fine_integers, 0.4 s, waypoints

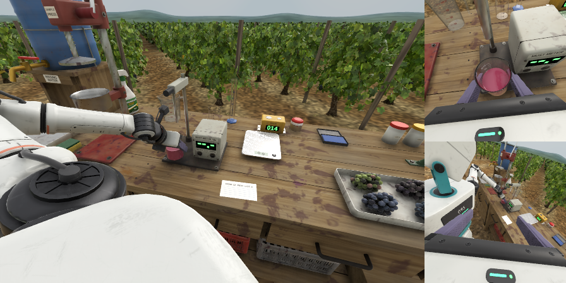R 330 -72 473, -22 87 -44, 95 29 9, 128. L 293 676 63, 47 47 -75, 71 -70 0, 70. Camera 115 77 498, 42 72 -55, 86 -51 0
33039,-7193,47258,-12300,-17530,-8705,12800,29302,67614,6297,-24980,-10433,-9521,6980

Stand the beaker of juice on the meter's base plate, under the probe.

33040,-7208,47252,-12296,-17530,-8700,12800,32386,70849,5232,-24950,-10371,-9554,5974
